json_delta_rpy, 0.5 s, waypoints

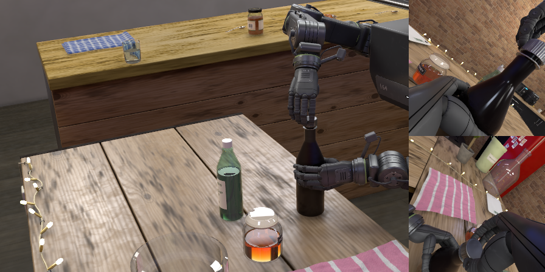R 537 191 250, -1 -1 -100, 61 79 -1, 26, tips 13 21 104, 18 60 106, 3 59 105, -10 54 102, -24 56 92. L 545 182 127, 34 -93 -11, -94 -34 -1, 60, tips 14 4 105, 19 -69 106, 4 -69 106, -9 -71 103, -22 -73 92. Camera 1202 1272 761, -32 -86 -39, -92 37 -7

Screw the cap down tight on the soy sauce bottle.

{"right": {"position": {"x": 2.5, "y": 1.1, "z": -1.1}, "rotation": {"roll": 0.6, "pitch": -0.5, "yaw": -50.0}, "grip": 0.15, "thumb": {"thumb_x": 0.3, "thumb_y": 11.1, "thumb_z": -2.9}, "index": {"index_x": -1.2, "index_y": -8.1, "index_z": -2.1}, "middle": {"middle_x": 0.2, "middle_y": -4.1, "middle_z": -1.0}, "ring": {"ring_x": 0.0, "ring_y": 0.8, "ring_z": 0.0}, "little": {"little_x": 0.1, "little_y": 0.6, "little_z": 0.0}}, "left": {"position": {"x": 0.8, "y": 0.0, "z": -4.6}, "rotation": {"roll": -0.2, "pitch": 0.4, "yaw": 0.0}, "grip": 0.56, "thumb": {"thumb_x": -4.0, "thumb_y": -35.0, "thumb_z": 0.0}, "index": {"index_x": -1.6, "index_y": 21.0, "index_z": -3.3}, "middle": {"middle_x": -0.3, "middle_y": 12.1, "middle_z": -3.0}, "ring": {"ring_x": -0.1, "ring_y": 5.2, "ring_z": -0.3}, "little": {"little_x": -0.5, "little_y": 4.5, "little_z": 1.0}}}
